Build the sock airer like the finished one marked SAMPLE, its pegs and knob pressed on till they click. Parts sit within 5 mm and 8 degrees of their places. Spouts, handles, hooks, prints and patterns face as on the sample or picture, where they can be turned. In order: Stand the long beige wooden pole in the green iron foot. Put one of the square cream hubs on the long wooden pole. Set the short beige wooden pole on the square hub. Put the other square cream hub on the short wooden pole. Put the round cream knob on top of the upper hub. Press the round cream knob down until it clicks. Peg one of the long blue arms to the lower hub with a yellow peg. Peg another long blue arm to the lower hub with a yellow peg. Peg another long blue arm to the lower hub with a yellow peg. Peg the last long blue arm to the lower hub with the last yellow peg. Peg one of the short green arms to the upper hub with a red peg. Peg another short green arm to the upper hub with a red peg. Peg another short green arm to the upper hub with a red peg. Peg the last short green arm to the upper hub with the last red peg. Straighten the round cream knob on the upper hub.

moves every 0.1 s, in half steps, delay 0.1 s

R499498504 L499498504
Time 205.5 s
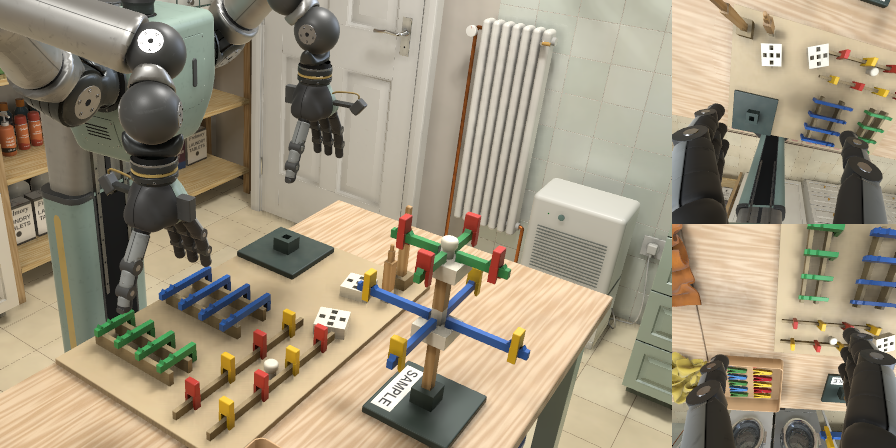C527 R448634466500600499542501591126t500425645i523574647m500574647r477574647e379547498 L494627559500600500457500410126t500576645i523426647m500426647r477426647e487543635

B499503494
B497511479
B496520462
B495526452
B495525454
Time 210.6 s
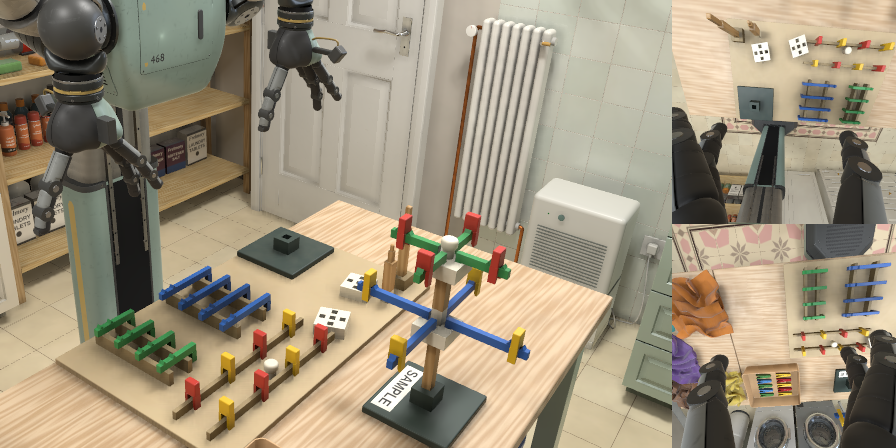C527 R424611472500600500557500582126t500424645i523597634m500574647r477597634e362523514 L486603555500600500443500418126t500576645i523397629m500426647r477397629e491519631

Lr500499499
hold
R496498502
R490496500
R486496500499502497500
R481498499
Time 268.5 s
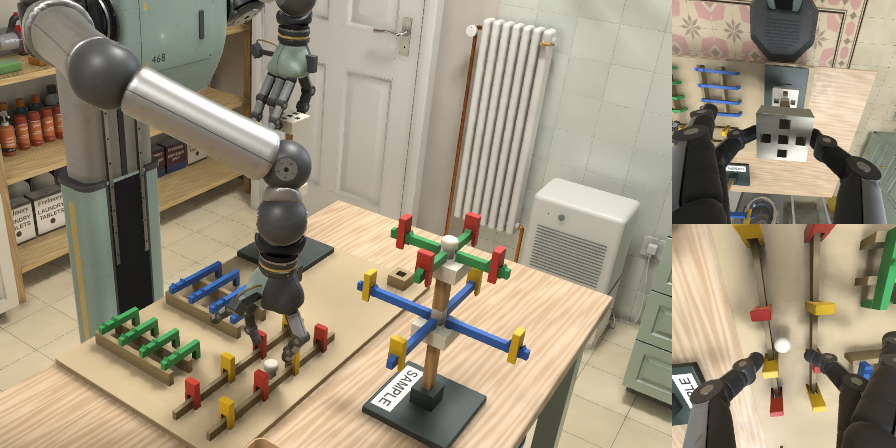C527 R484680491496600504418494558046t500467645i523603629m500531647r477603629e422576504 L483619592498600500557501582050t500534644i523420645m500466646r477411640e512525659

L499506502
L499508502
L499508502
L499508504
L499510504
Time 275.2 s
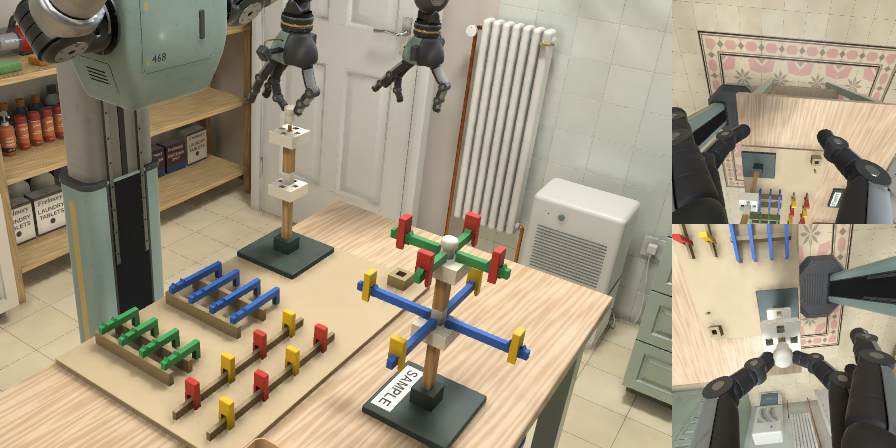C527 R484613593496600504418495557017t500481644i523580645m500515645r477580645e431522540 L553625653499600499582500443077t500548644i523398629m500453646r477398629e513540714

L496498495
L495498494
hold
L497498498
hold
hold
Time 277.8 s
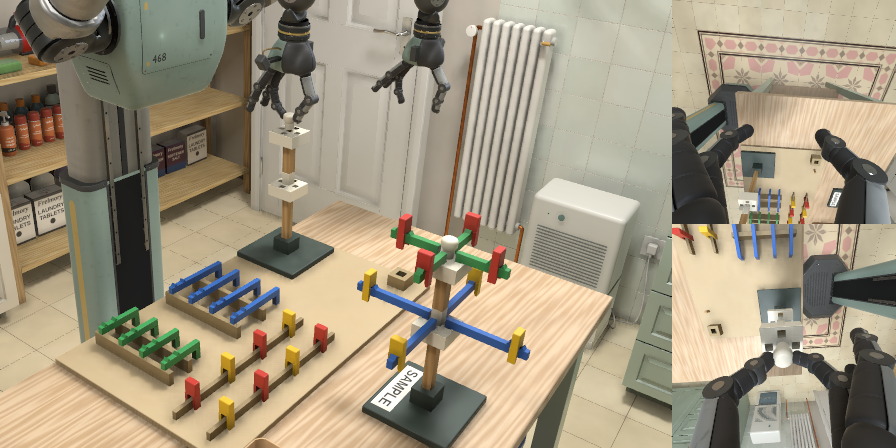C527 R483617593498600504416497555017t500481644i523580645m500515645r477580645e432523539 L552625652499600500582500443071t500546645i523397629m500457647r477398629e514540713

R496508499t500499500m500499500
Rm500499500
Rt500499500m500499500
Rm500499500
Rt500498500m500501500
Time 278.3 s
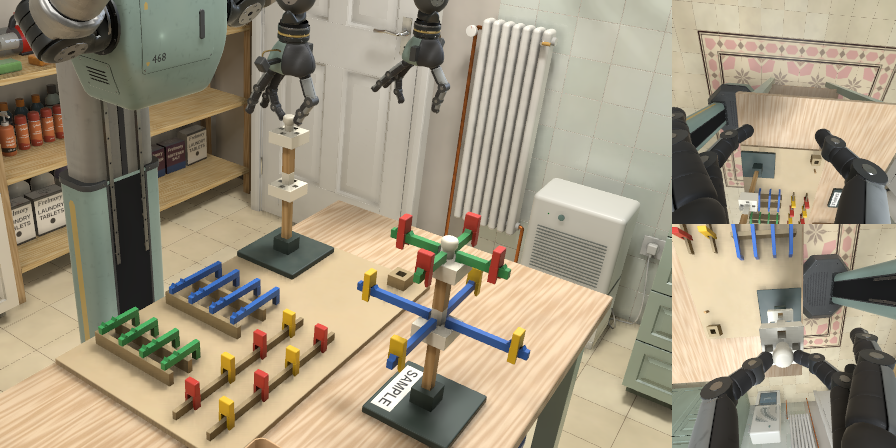C527 R483618593498600504416497555022t500479644i523580645m500518646r477580645e432524539 L552625652499600500582500443071t500546645i523397629m500457647r477398629e514540713

Rt500493500i500507496m500508499r500507496
Rt500487500i500512492m500513499r500512493
R497500501499500497500t500486500i500516489m500515500r500516489
Rt500486501i500513491m500513501r500515489
R497500498t500488501i500511492m500512501
R497500498498502499500t500488500i500507495m500511500r500507494
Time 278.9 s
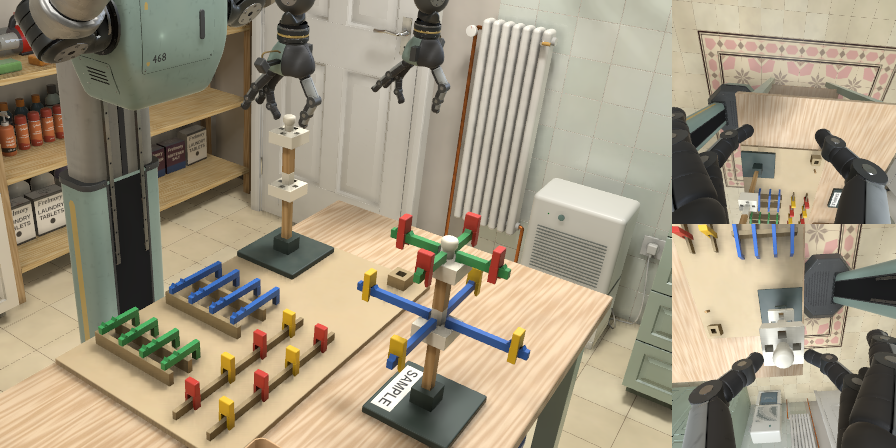C527 R483618593500600503416498555053t500463645i523596634m500534646r477597634e432524539 L552625652499600500582500443071t500546645i523397629m500457647r477398629e514540713

Rt500488500i500504496m500512500
R497500501t500488500i500502498m500511500
R497502501498502499500t500492500
R497502498t500496500i500504497
R497502498498502499500i500504496r500501500
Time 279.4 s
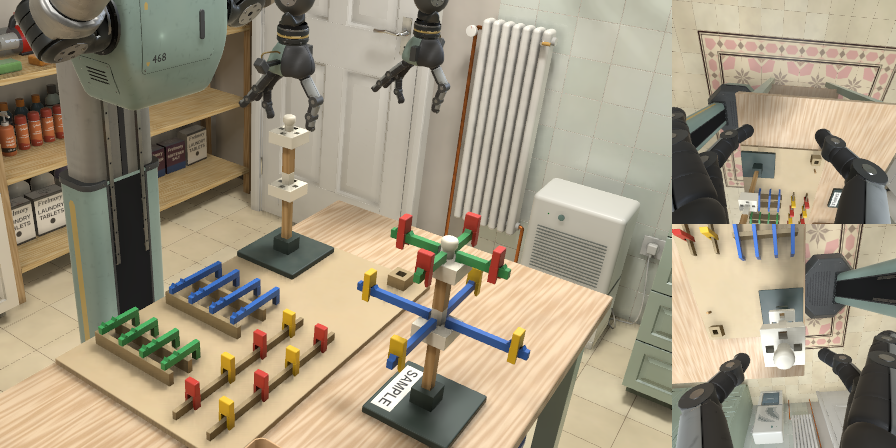C527 R483619593500600502417499556081t500450645i523599632m500548647r477602629e433524539 L552625652499600500582500443071t500546645i523397629m500457647r477398629e514540713

R497506498498502499500i500503497
R496522499i500501499
R497540501
R497560501 L497498498
R496572499e530536501
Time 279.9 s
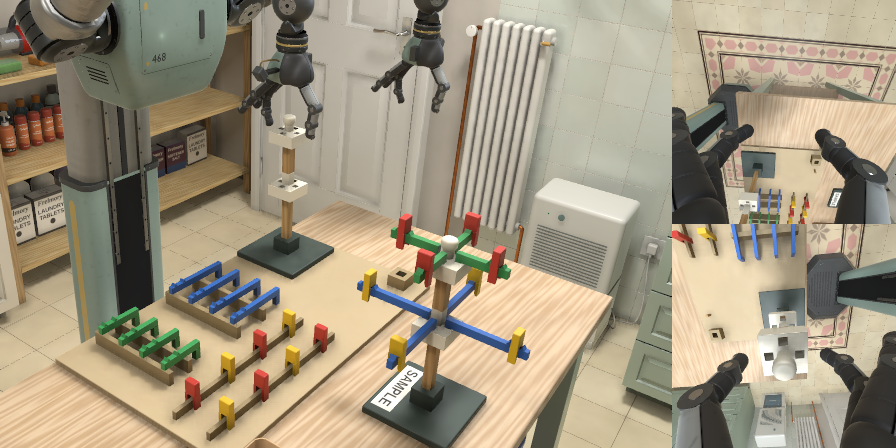C527 R483625593501600501418500557084t500449645i523603629m500550647r477603629e437528539 L552625652499600500582500443071t500546645i523397629m500457647r477398629e514540713

R497562498e525530505
R498546499
R496532499
R497522498
R497518498
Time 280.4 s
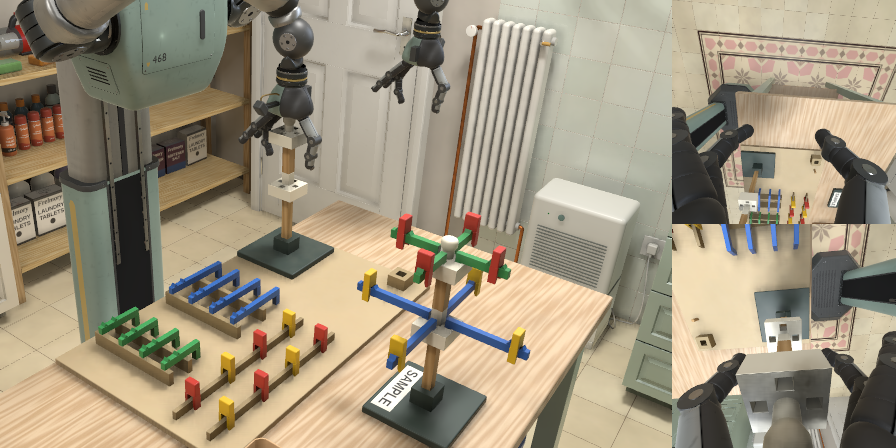C527 R484639593500600501418500557084t500449645i523603629m500550647r477603629e441534539 L552626652499600500582500443071t500546645i523397629m500457647r477398629e514540713

R498518499
R497524498
R495530497
R495528497499500502500
hold
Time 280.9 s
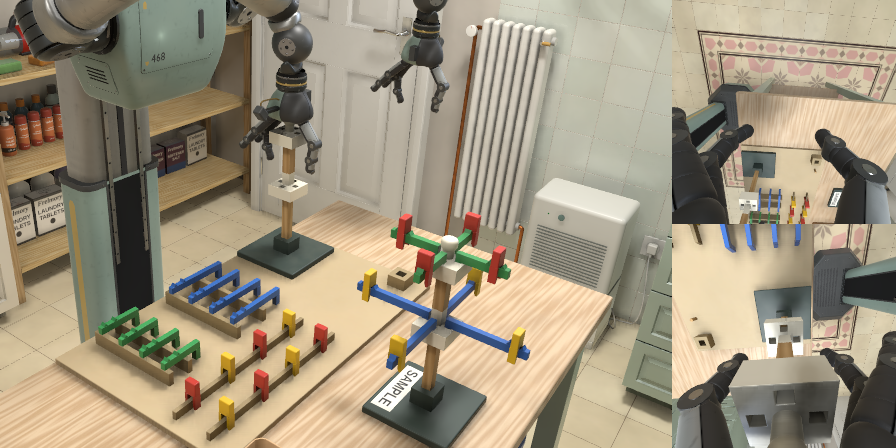C527 R484641593502600501418501557084t500449645i523603629m500550647r477603629e442535539 L552625652499600499582500443071t500546645i523397629m500457647r477398629e514540713

hold
hold
R493514495
R492500497
R494484498
R494464498
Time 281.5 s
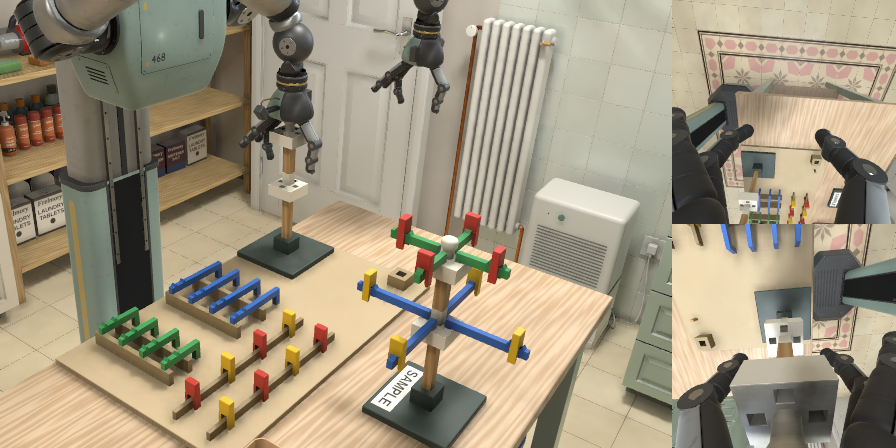C527 R484640593501600501418500557084t500449645i523603629m500550647r477603629e442535539 L552626652499600500582501443071t500546645i523397629m500457647r477398629e514540713

R496434499
R494414501e468452507
R494406501e463448511
R496408499
R497428501
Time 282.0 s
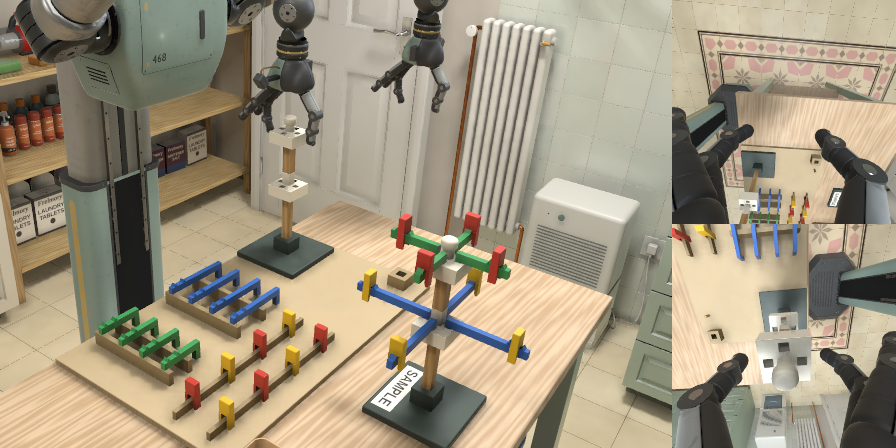C527 R483620592501600501418500557084t500449645i523603629m500550647r477603629e432523540 L552625652499600500582500443071t500546645i523397629m500457647r477398629e514540713

R498454499
R498478499
hold
hold
hold
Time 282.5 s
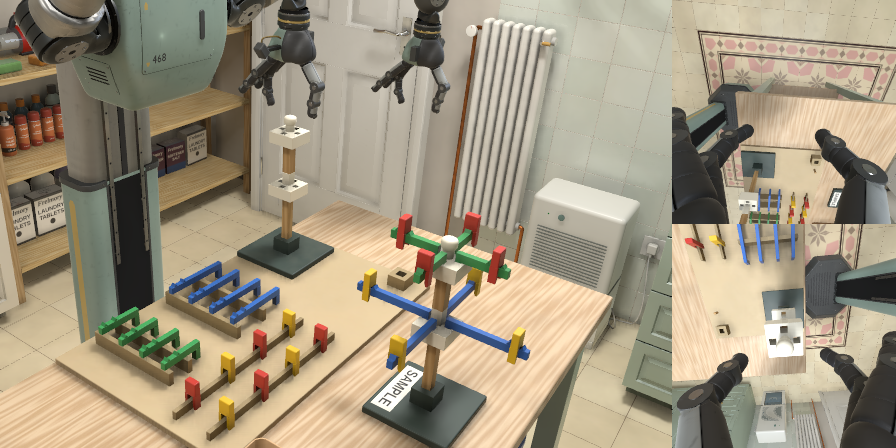C527 R484612592500600501418500557084t500449645i523603629m500550647r477603629e430520541 L552625652499600500582501443071t500546645i523397629m500457647r477398629e514540713

hold
hold
hold
R497500498
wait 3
R495492487500492500500t500503500m500497500
R493490471499484502500t500507500m500493500
R489506442499474502500t500510500m500490500
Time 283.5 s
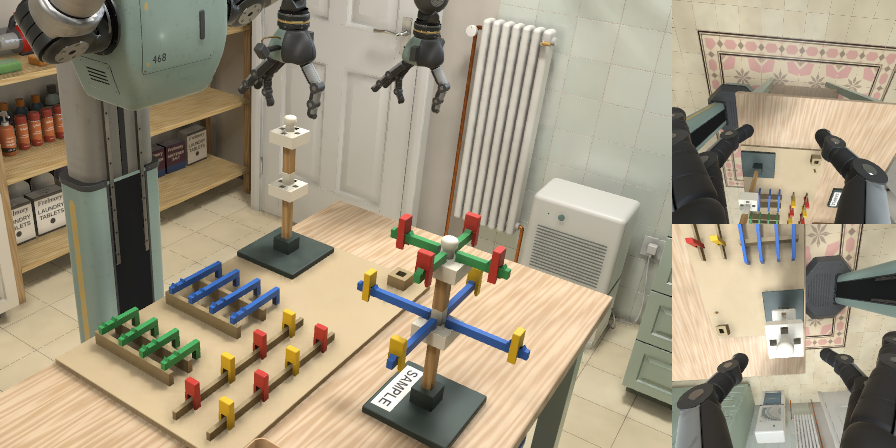C527 R483611590500600500415500553082t500449645i523603629m500549647r477603629e428519540 L552626652499600500582500443071t500546645i523397629m500457647r477398629e514540713

R487526416499468502500t500510500m500489500
R486540401499466502500m500488500
R486550393497464501500t500505500m500488500e474514456
R486554396497464501500t500506500m500488500e477516463
R484554395498464503500t500509500m500495500
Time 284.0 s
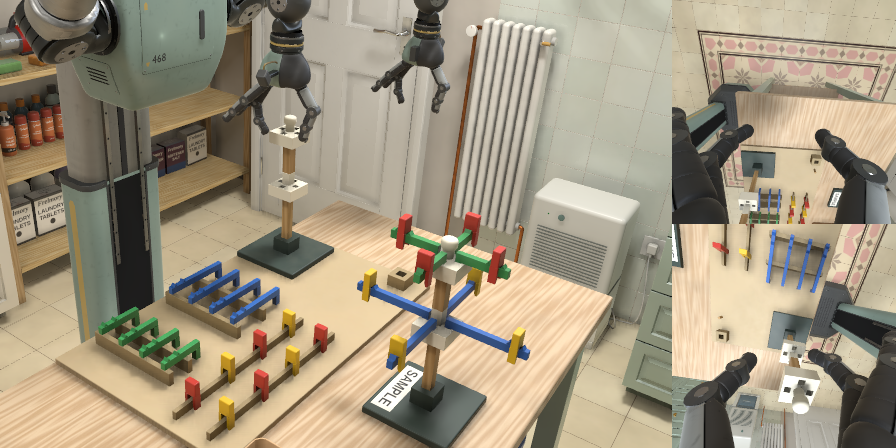C527 R481621566499600499403499525055t500460645i523603629m500532647r477603629e420523527 L552625652499600500582501443071t500546645i523397629m500457647r477398629e514540713

R485552398498466503500t500511500m500495500
R486552396497466501500t500504499m500493498
R486552396499466502500t500518495i500496504m500469489r500497502e486538457
R484554395498464503500t500502500i500499500m500499500r500499500e486556447
R484554395498464503500t500502500i500500499m500504502r500501499e486562449
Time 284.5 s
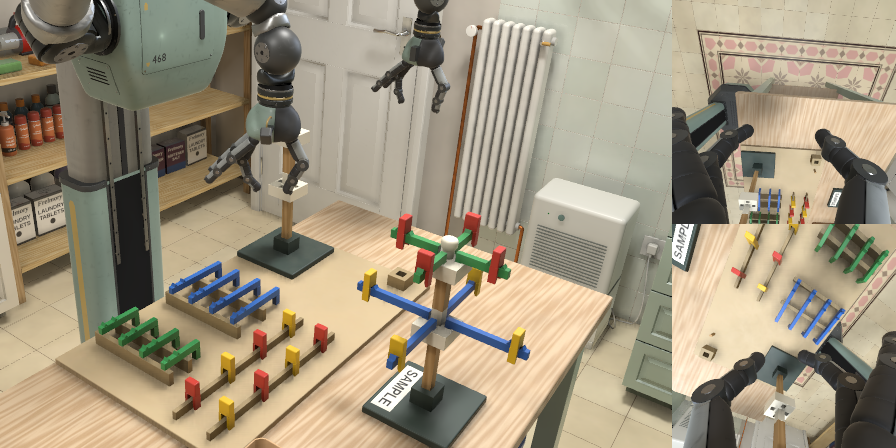C527 R478636537497600497400497492021t500474644i523601630m500512642r477601631e415533515 L552625652499600499582500443071t500546645i523397629m500457647r477398629e514540713

R486554396499464502500t500498502i500502498m500515505e484562453
R486554396499464502500e487554462
R486554396498464503500i500501500e488554468
R486552396498464503500e491560470
R488552397498466503500e494560474
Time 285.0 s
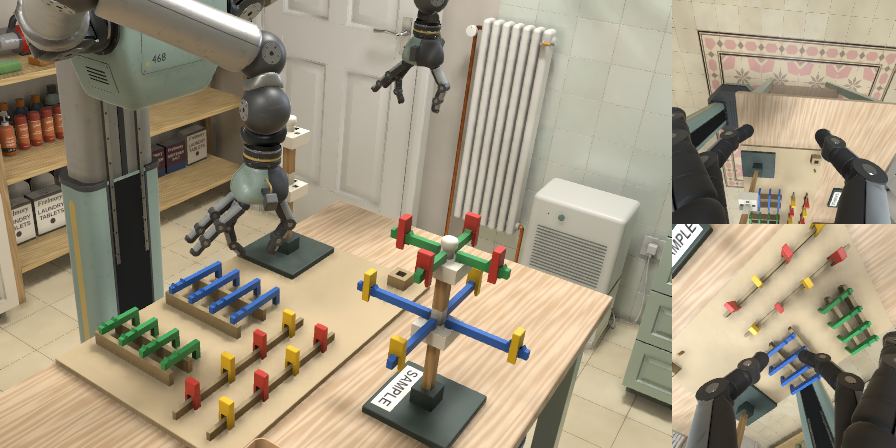C527 R475650511496600495407494463034t500473645i523603629m500525647r477603629e411545506 L552625652499600500582500443071t500546645i523397629m500457647r477398629e514540713

R488554397498466503500e497560479
R488554397499464502500e501556484
R488552397499464502500e508556488
R489552396498464503500e514560493
R490550404498468503500e520556499
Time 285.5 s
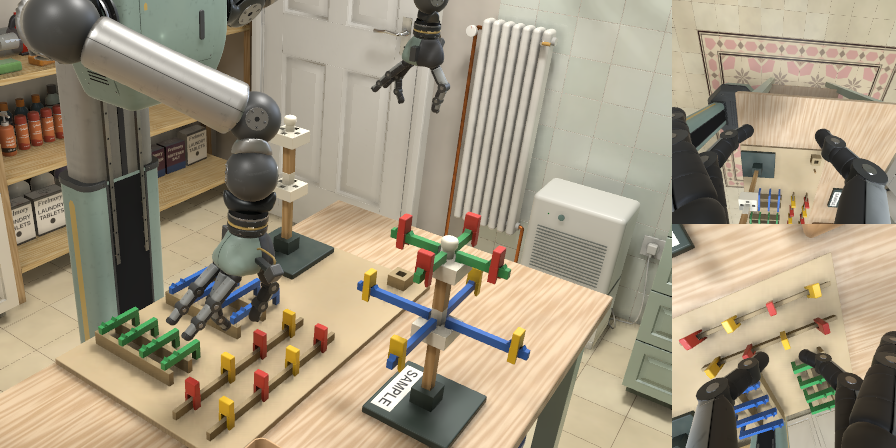C527 R471667479494600492427490432034t500473645i523603629m500525647r477603629e411564500 L552625652499600500582500443071t500546645i523397629m500457647r477398629e513540713

R490544416499470502500
R492532437499476502500
R497516459499486502500
R496508481499492502500
hold
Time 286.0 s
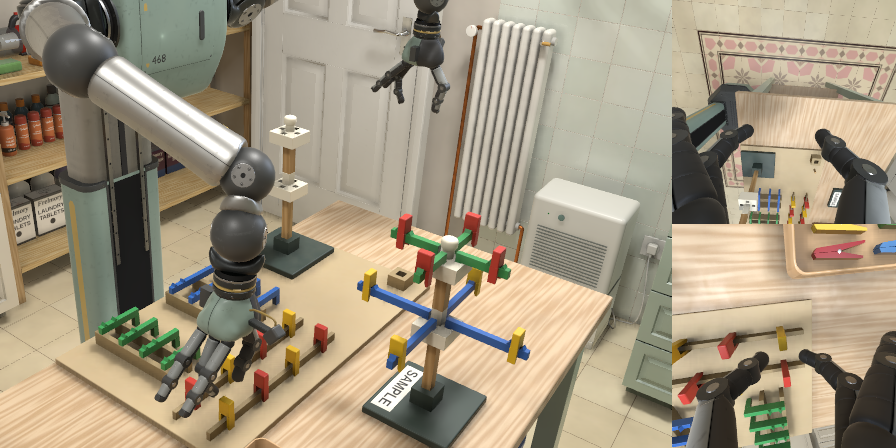C527 R469676461493599491442489419034t500473645i523603629m500525647r477603629e415571501 L552625652499600500582500443071t500546645i523397629m500457647r477398629e513540713

hold
hold
hold
hold
R499498502
R501498503
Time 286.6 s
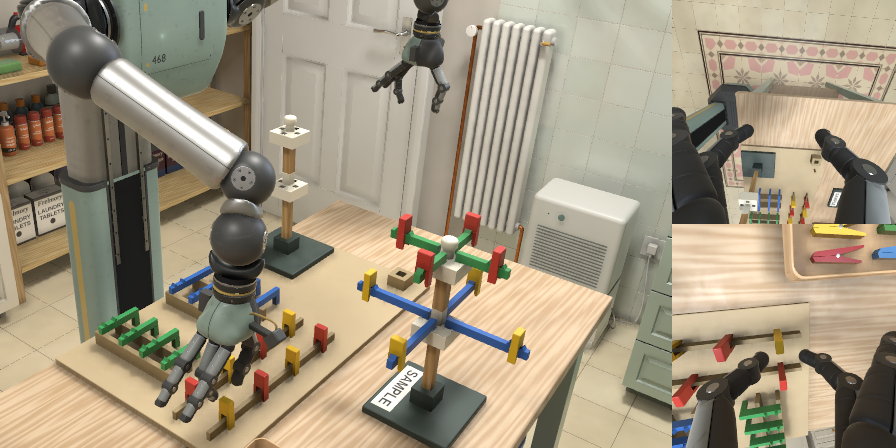C527 R469676461493599490443488418034t500473645i523603629m500525647r477603629e416571501 L552625652499600500582500443071t500546645i523397629m500457647r477398629e513540713

hold
hold
R496498502
hold
R497504501t500504500m500496500
R498516503t500505499m500493498r500499501
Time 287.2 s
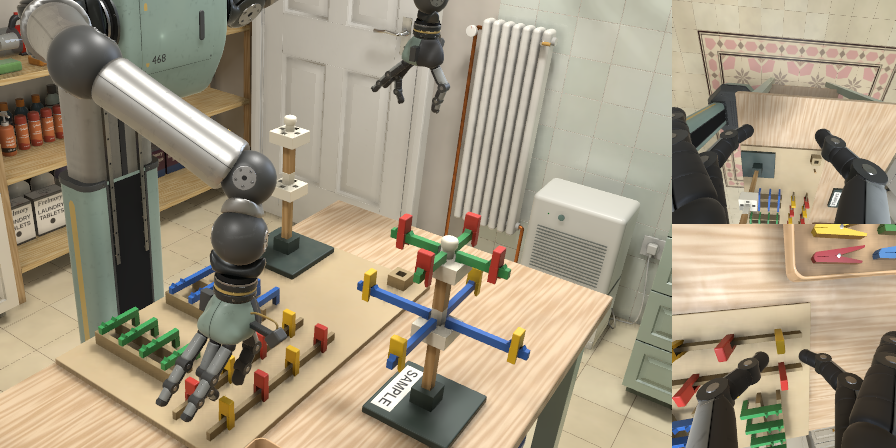C527 R470676461493599490443488418034t500473645i523603629m500525647r477603629e416571501 L552625652499600500582500443071t500546645i523397629m500457647r477398629e513540713

R498524503t500520493i500498502m500471488r500495504
R498524503t500502500i500500499m500498500r500500501
R499522502499500497500t500508498i500499500m500490498r500499501
R499522502t500494502i500502498m500512505r500503498
R496514502t500496502m500508503
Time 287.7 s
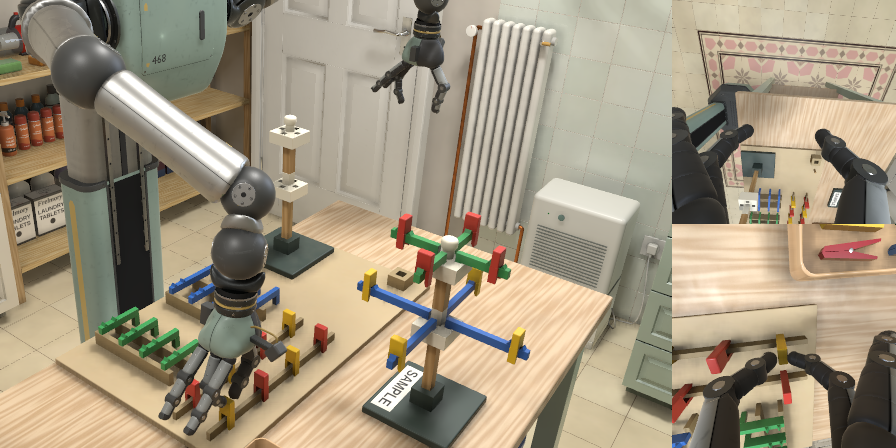C527 R470683461494599490443489418011t500483643i523599633m500511644r477602630e417576501 L552625652499600500582500443071t500546645i523397629m500457647r477398629e513540713

R496506502500500500500t500495502i500504496m500510503
R497500501i500504496m500504501
hold
hold
hold
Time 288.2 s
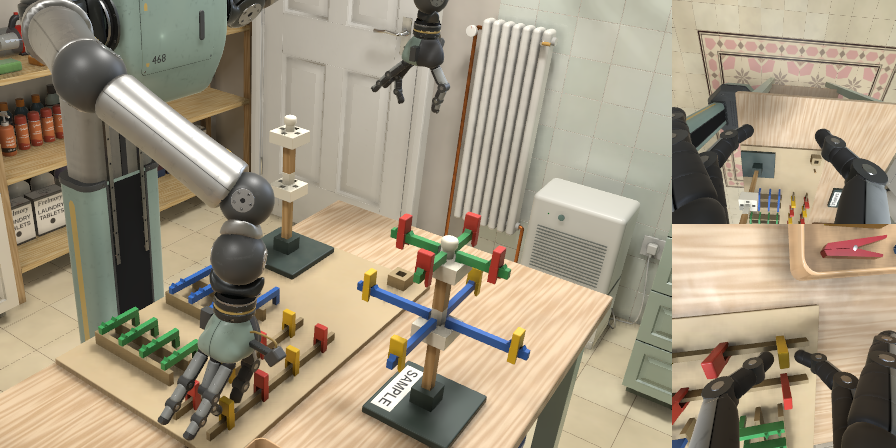C527 R470684461494599490443488418023t500479645i523600632m500520647r477602630e417576501 L552625652499600500582500443071t500546645i523397629m500457647r477398629e513540713

hold
Rt500504500i500503497m500497500
Rt500505500m500495500
Rt500505500
Rt500505500i500503497m500495500
Rt500505500m500495500
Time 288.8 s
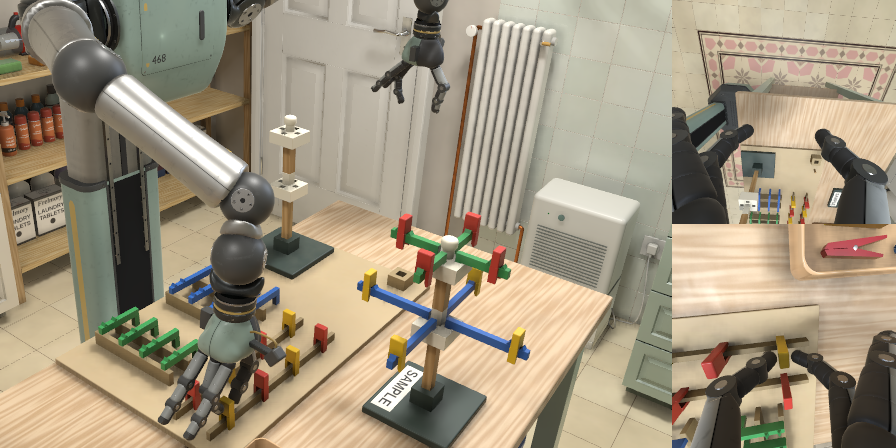C527 R470684461494599490443488418014t500484645i523599632m500515647r477602630e417576501 L552625652499600500582500443071t500546645i523397629m500457647r477398629e513540713

Rt500505500m500495500
Rt500505500m500495500
Rt500516492i500502498m500475487r500499501
Rt500531480i500499500m500455465r500496503
Rt500540467i500496503m500446444r500493506
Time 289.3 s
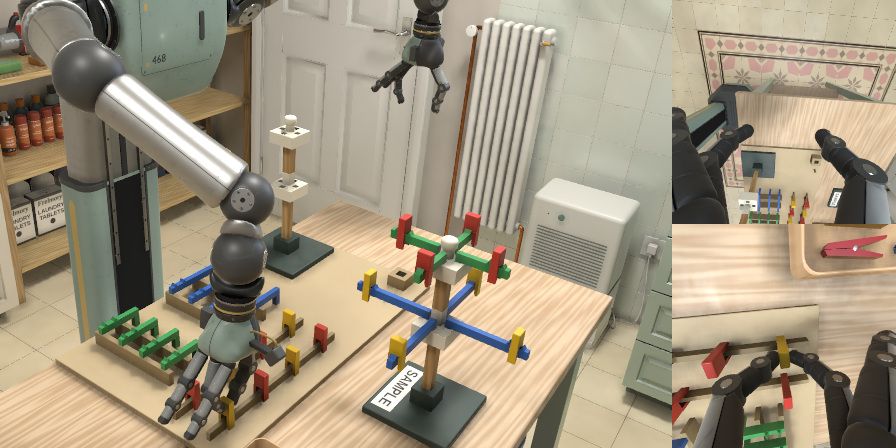C527 R470684461494599490443488418006t500488645i523598633m500511647r477602630e417576501 L552625652499600500582500443071t500546645i523397629m500457647r477398629e513540713

R499488502t500539469i500495504m500447446r500493505
R499470502t500539469i500496503m500446445r500494505
R489454519t500538471r500493505
R475448551i500498501r500493504
R463448579500502500500
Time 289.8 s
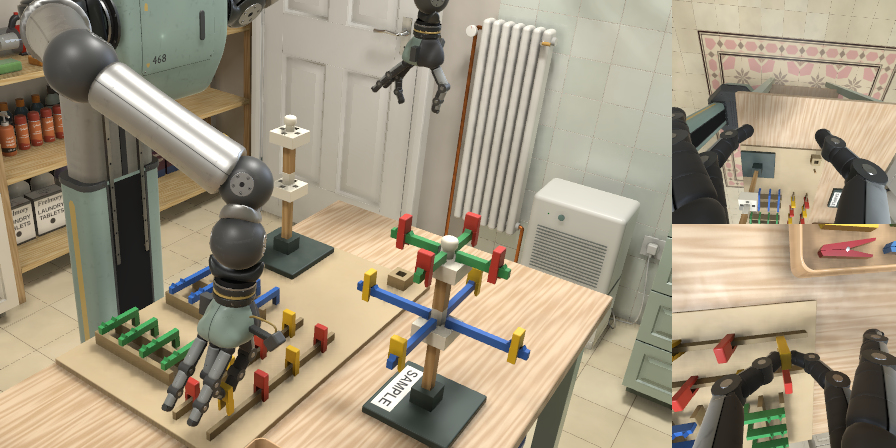C527 R468676466494599490443488418004t500490643i523590639m500512646r477590639e411570499 L552626652499600500582501443071t500546645i523397629m500457647r477398629e513540713

R457450594i500498501r500495503
R453458604i500496503r500493504
R454470607i500495503r500493504
R454482609502502501500
R454494609t500537472i500500499r500497501
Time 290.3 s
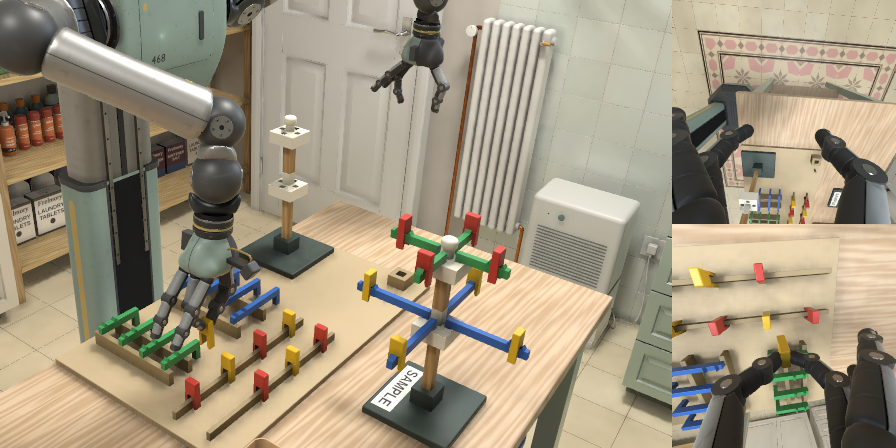C527 R456666494494599490442488419004t500490643i523585643m500512646r477581644e395562495 L552625652499600500582501443071t500546645i523397629m500457647r477398629e513540713

R453502611i500499500r500497501e491496499
R453506608i500498501e500496500
R452508610502502501500i500495502r500498501e507500500
R451508612
R454508607
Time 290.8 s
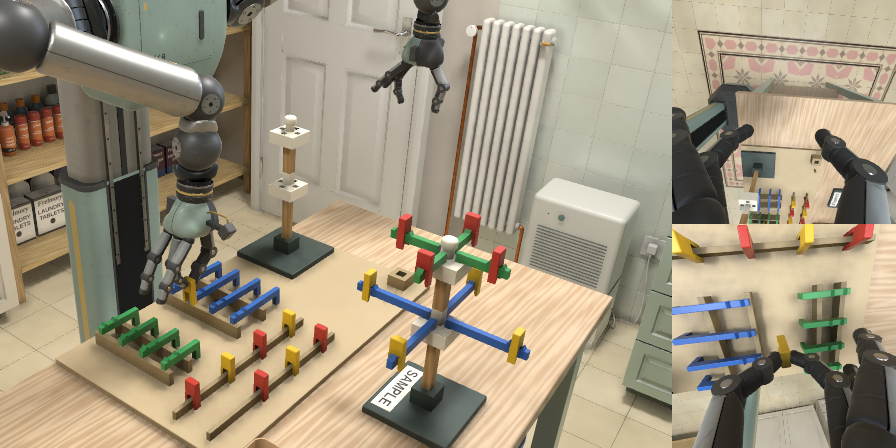C527 R445668521494599490441489420004t500490643i523581644m500512646r477578645e394562495 L552625652499600500582501443071t500546645i523397629m500457647r477398629e514540713

R456510600i500497501m500445444
R463514583
R476520554
R488518528 L497498501
R494508508
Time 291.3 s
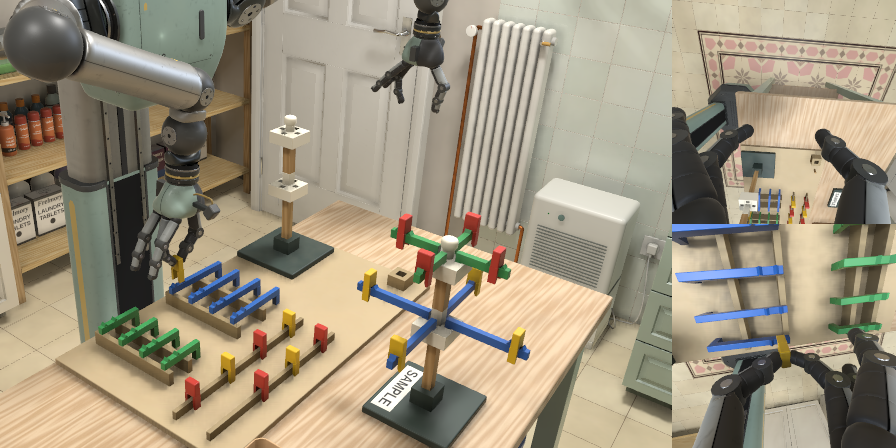C527 R436672542493599491441488420004t500490643i523578645m500512646r477577645e404565497 L552625652499600500582500443071t500546645i523397629m500457647r477398629e514540713

R497502501
R497500501501502498500
R497498501
hold
R499500502499500502500
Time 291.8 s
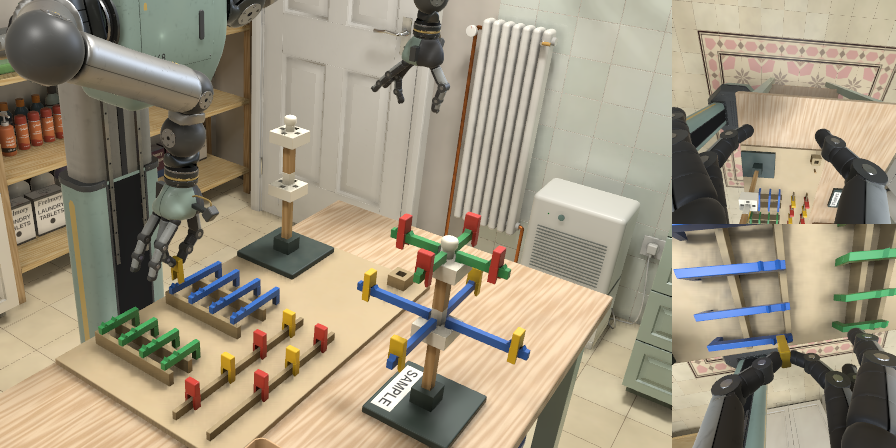C527 R436672543494599491440489420004t500490643i523578645m500512646r477577645e404566497 L552625652499600500582500443071t500546645i523397629m500457647r477398629e514540713

R499502504496502502500
R499506504494502501500
R499510502e520502509
R497514501
R496518499
